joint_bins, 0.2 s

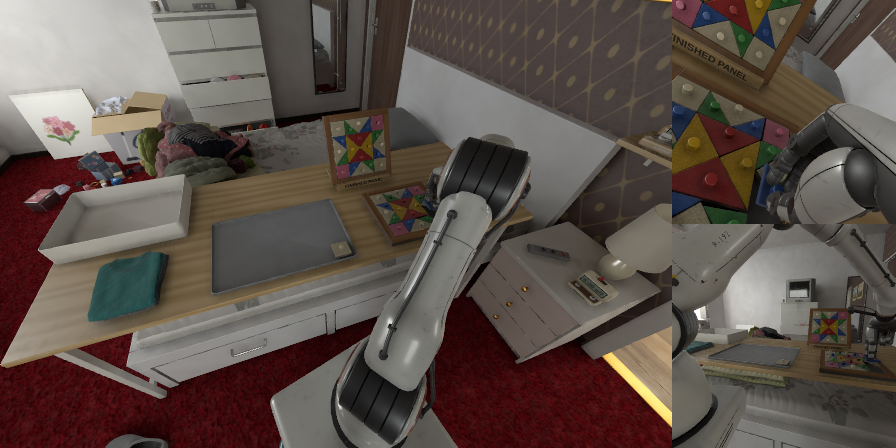R joints 64 37 85 35 39 -81, 470 -596 76, 4 -2 -100, 90 -43 5, 6, tips 21 53 177, 34 80 178, 8 80 178, -14 59 86, -30 57 78. Torso joints 460. Base. Camera 10 113 728, 60 -35 -72, -50 -86 0

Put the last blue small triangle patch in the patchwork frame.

128 131 124 122 134 126 0 128 128 128 128 128 128 128 128 128 128 128 128 128 128 128 128 128 128 128
